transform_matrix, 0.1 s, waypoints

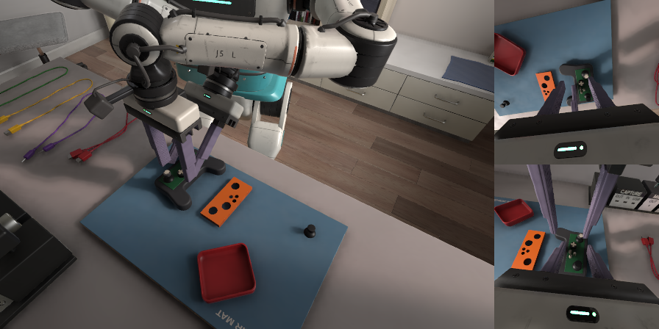R 420 13 783, 70 -27 -66, -37 -93 -1, 53. L 455 21 818, 0 1 -100, -36 -93 -1, 59. Base. Camera 774 236 1246, -63 -15 -76, -24 97 1
right matrix: 0.609 -0.368 0.702 0.420 -0.246 -0.930 -0.274 0.013 0.754 -0.005 -0.657 0.783; gripper: 0.053
left matrix: 0.932 -0.363 -0.001 0.455 -0.363 -0.932 0.007 0.021 -0.003 -0.006 -1.000 0.818; gripper: 0.059
base: 0.000 0.000 0.000

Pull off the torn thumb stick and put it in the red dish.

right matrix: 0.625 -0.365 0.690 0.416 -0.249 -0.931 -0.267 0.012 0.739 -0.005 -0.673 0.763
left matrix: 0.933 -0.361 0.000 0.454 -0.361 -0.933 0.003 -0.005 -0.001 -0.003 -1.000 0.801
